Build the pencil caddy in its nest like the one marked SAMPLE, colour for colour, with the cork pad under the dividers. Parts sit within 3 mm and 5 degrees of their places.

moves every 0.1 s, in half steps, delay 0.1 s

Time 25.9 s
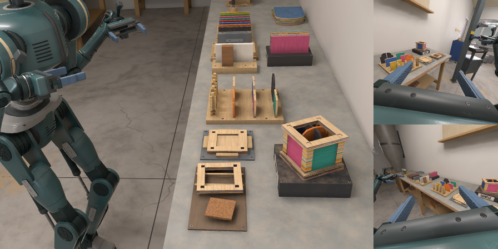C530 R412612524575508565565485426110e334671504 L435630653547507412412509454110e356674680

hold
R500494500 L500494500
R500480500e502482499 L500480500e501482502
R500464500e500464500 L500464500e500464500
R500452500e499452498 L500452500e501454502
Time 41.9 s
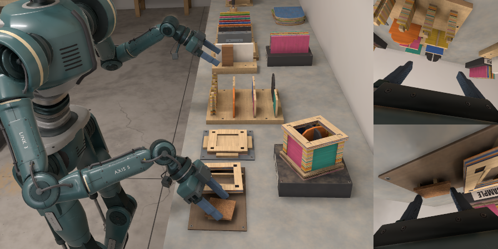C530 R511685460568571481526500596070e402654448 L519646623581558492510500600110e412650649

R504454530500498500500
R507454554
R512464582500496500500e538504528
R514480597500494500500
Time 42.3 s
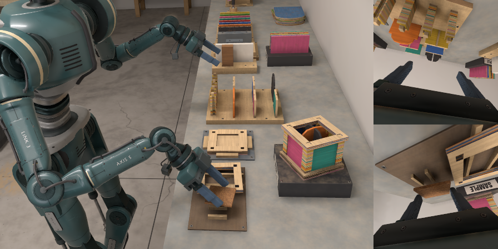C530 R511677466568571482526500597070e406653449 L519646623581558492510500600110e412650649

R516492605500492500500
R515500606500492500500
R515502606500492500500
R515504606502494499500
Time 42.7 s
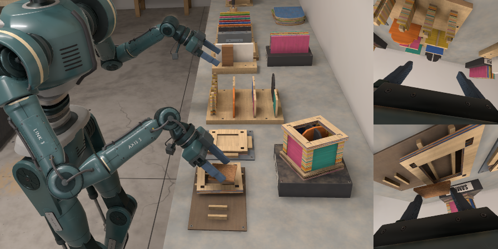C530 R514674487569571485521500598070e414655459 L519646623581558492510500600110e412650649

R515506606500494500500
R515506606500492500500e534496561
R515504606500492500500e534492561
R515504606500492500500e532492565
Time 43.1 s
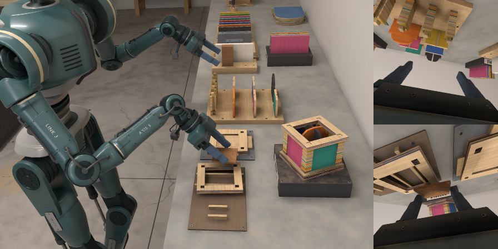C530 R518675509569571489516500599070e421656472 L519646623581558492510500600110e412650649

R515508606500494500500e530490569
R514510601502494499500
R513516588502494499500
R509520569500494500500
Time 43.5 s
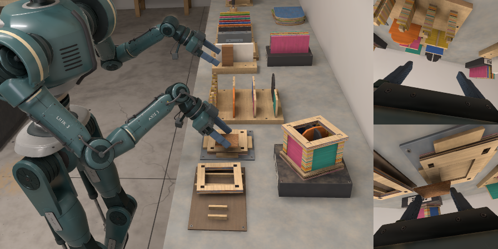C530 R521676531570571492512500599070e428654486 L519646623581558492510500600110e412650649

R505522544
R502522522
R501516509
hold
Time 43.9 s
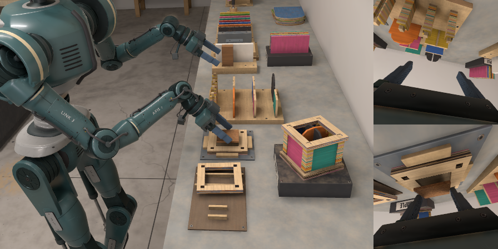C530 R522681541570571494509500600070e429652494 L519646623581558492510500600110e412650649

hold
hold
R500502500
R499502503
R498504504
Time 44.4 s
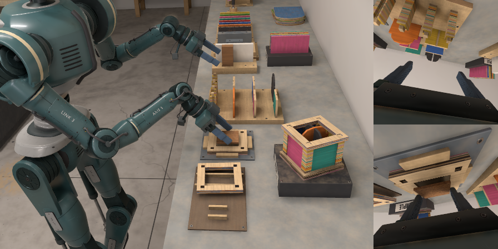C530 R522681542570571494509500600070e429652494 L519646623581558492510500600110e412650649

R498508504
R498512501
R500512500
R500508500501500502500
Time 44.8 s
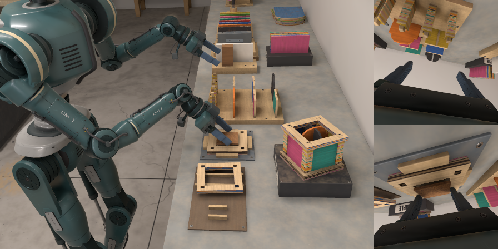C530 R522683543570571494509500600070e429653495 L519646623581558492510500600110e412650649

R500504500
R500502500
hold
hold
R500502500500500500512 L500500500500500500460
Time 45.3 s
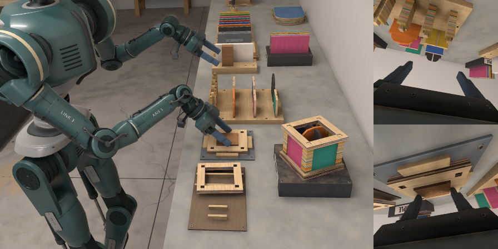C530 R522684543570571494509499600070e429653495 L519646623581558492510500600110e412650649

L500500500500500500460
L500500500500500500460
L500500500500500500460
L500500500500500500460
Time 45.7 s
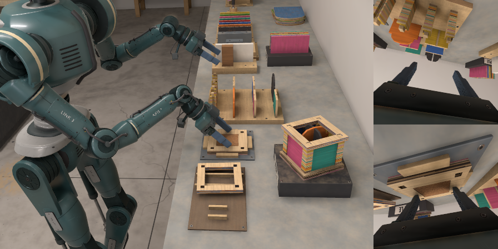C530 R522684543570571494509499600082e428653495 L519646623581558492510500600085e412650649

L500500500500500500460
L500500500500500500464
hold
hold
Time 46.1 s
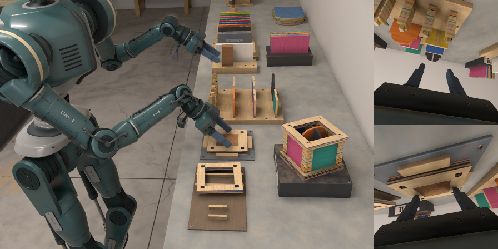C530 R522684543570571494509499600082e428653495 L519646623581558492510500600049e412650649

hold
hold
hold
R501492497 L497504490
R500474496 L491508473500500504500
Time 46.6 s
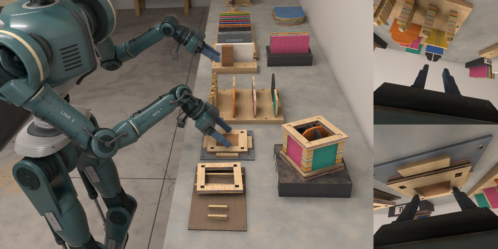C530 R522684543570571494509500600082e428653495 L519646623581558492510500600036e412650649

R498456485 L484512454501500509500
R493448465502498499500 L479516438502500511500
R490450441500494500500e495504442 L474522422503500512500
R485456420500492500500e491504426 L470526411502502515500
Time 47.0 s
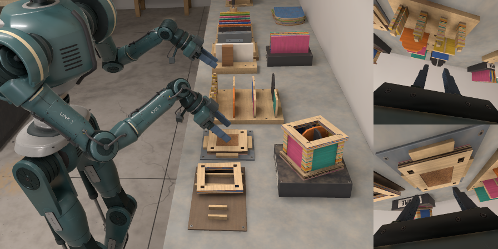C530 R521675537570571495508499600082e429653492 L515649613578563493510500600036e414652647

R485464409500492500500e485506420 L468530407502502515500e533526462
R483472405501492502500e477506423 L468538407502500515500e529530452
R482476404499492503500e474502422 L471540417501500513500
R482478404498492501500e471496422 L478544436500500512500
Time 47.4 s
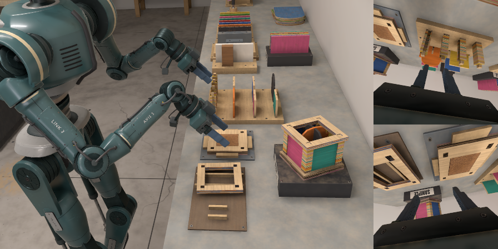C530 R517668518570572499502499600082e425654476 L509656594571570493510500600036e420657639

R483482403500494500500e470494423 L484544458
R483482403500494500500 L492538479500500504500
R482480404501492502500 L496526493
R482480404499492503500
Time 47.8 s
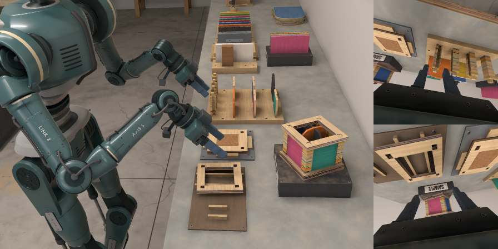C530 R513664498569572503497499600082e419653460 L506664586568573494509500600036e420660634

R483480403498492501500
R483480403500492500500
R484480407500492500500
R483482414500494500500
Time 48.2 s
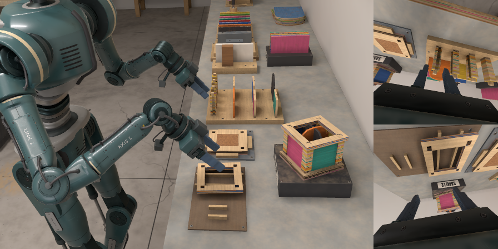C530 R510660478569572507491499600082e411649445 L506664586567574494510500600036e419660634

R484486428500494500500 L500500500
R489488443
R494492464
R499496482
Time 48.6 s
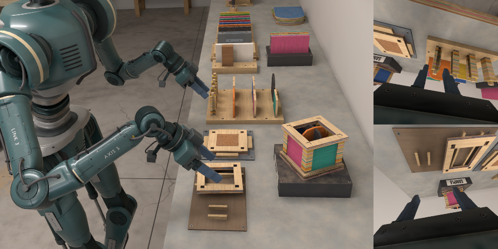C530 R507657464568572509487499599082e404644436 L506664586567574494510500600036e419660634

hold
hold
hold
R500502500500498500500 L512510500499500498500
L523520500
